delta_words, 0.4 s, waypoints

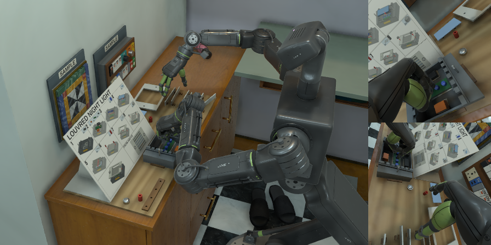R -25 1038 1600, 0 100 -1, -77 0 -64, 96, tips 15 -12 123, 23 106 124, 6 104 125, -10 40 66, -22 39 59. L -47 1118 1364, 0 100 0, 94 0 -33, 0, tips 21 -44 80, 18 -46 124, 6 -44 74, -10 -40 66, -23 -39 60. Base. Camera 1181, 1 61 80, 100 -2 0

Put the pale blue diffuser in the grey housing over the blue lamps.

R left 12 down 5 near 4 cw 4 close 18t500514501i500486501m500489500r500500499l500500500 L left 3 up 15 near 4 cw 1t501499500i500498500m500501500r500500500l500500500 B500500500
